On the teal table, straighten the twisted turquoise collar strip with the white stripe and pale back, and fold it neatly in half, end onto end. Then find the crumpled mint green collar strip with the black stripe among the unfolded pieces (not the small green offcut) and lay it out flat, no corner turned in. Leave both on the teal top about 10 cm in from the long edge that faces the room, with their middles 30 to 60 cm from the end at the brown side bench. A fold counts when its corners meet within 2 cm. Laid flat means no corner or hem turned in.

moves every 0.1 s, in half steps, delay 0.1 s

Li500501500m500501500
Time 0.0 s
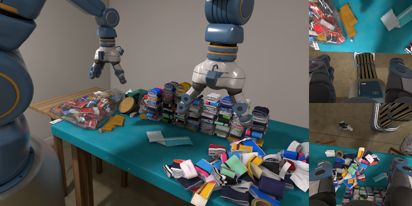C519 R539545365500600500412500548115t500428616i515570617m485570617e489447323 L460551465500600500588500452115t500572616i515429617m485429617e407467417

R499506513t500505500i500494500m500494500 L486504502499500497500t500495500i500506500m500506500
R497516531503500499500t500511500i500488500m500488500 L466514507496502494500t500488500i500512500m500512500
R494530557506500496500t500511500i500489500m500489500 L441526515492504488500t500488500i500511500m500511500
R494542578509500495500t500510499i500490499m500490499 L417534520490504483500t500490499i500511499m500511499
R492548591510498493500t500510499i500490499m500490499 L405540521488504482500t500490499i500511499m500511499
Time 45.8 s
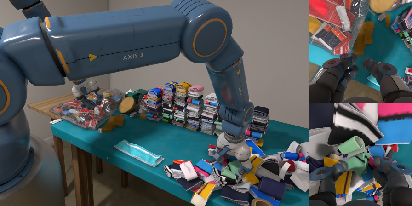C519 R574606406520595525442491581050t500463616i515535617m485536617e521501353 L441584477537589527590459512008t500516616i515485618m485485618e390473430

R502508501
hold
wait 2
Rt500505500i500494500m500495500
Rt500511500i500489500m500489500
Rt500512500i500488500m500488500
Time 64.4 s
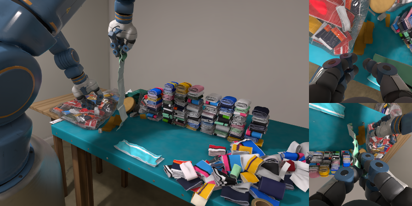C519 R473525465490592538409476534000t500500613i522505618m478503617e482460368 L441584477537589527590459512008t500516616i515485618m485485618e390473430

hold
hold
hold
hold
hold
R500498500499502502500 L500500500
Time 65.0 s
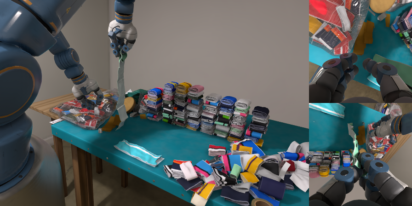C519 R473525465490592538409476534000t500500613i522505618m478503617e482460368 L441584477537589527590459512008t500516616i515485618m485485618e390473430

R496502505499508502500 L505504502
R492508512500514500500 L515512507
R487514520500522500500 L522518510
R484518526500528500500 L527524512498500499500
R488524521500524500500 L530526516
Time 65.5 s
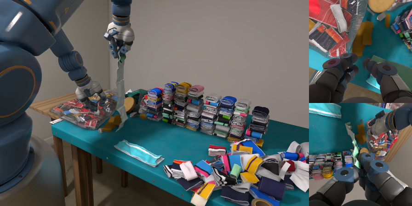C519 R471527468494592539415475547000t500500613i522505618m478503617e480460371 L445587479537589527590459512008t500516616i515485618m485485618e393475431

R495528511500516500500 L530524516
R502530501503508499500 L531524514501502498500
R507532494 L531524514
R513530490501500503500 L530524516
R518526488503498503500 L531524514498500499500
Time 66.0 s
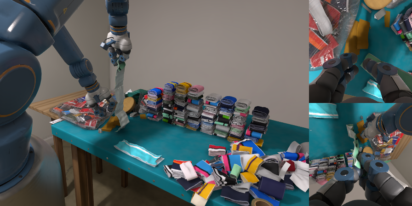C519 R471536470499592540420475555000t500500613i522505618m478503617e477462375 L454595484538589526590458511008t500516616i515485618m485485618e400485434

R524522485505496504500 L532524508
R527518484504496506500 L531520499
R527516484504498506500 L531516490
R525516483504498506500 L529514484
R525518483504496506500 L525512483
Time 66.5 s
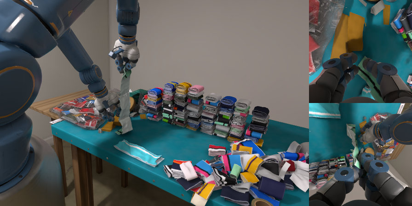C519 R479542466493590543421469552000t500500613i522505618m478503617e483463372 L463601484539589525590458512008t500516616i515485618m485485618e408493433

R524518485505496504500 L526512481
R521512487505498504500 L522510486
R515508491503498503500 L516506489
R506504496 L507502494
hold
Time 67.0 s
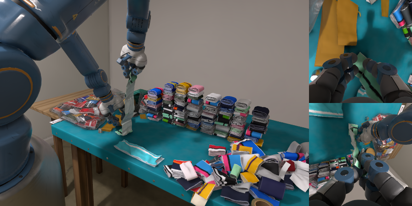C519 R484546463488588546421464549000t500500613i522505618m478503617e490465368 L468603480539589525590458512008t500516616i515485618m485485618e413495431

hold
hold
R501498498
hold
hold
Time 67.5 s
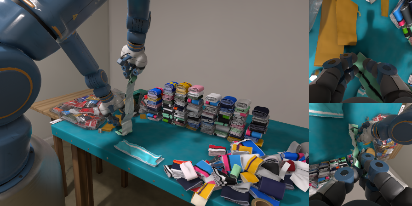C519 R484546463488588546421464549000t500500613i522505618m478503617e490465368 L468604480539589525590458512008t500516616i515485618m485485618e413495431

hold
hold
hold
hold
hold
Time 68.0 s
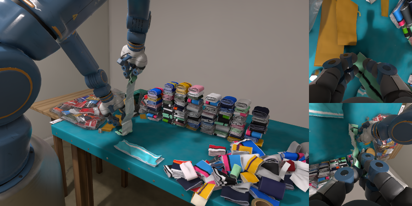C519 R484546463488588546421464549000t500500613i522505618m478503617e491465368 L468604480539589525590458512008t500516616i515485618m485485618e413495431

L508504497501500498500
L515510496
L520518496
R503502499 L520522494
R515516491497500497500 L516524494
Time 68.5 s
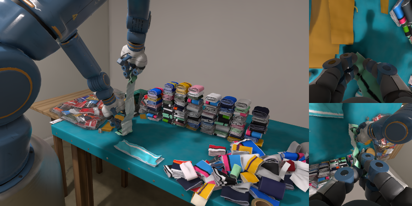C519 R484546463488588546421464549000t500500613i522505618m478503617e491465368 L472607479539588525590457511008t500516616i515485618m485485618e415498431

R528530482496498494500 L510524493
R545548474493498490500 L504520495
R560564468492498488500 L503512497
R566570464490498487500 L503508499
R566570464490498487500
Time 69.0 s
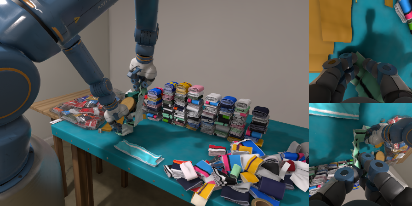C519 R496558457495591541417473549000t500500613i522505618m478503617e493468368 L474611478539588525590457511007t500516616i515485618m485487617e418503430

R565570463490500487500 L501504498
R563570462490500487500 Lm499497501
R561572462492502488500
R560572459493504490500
R556572457495504491500 Lm499496502
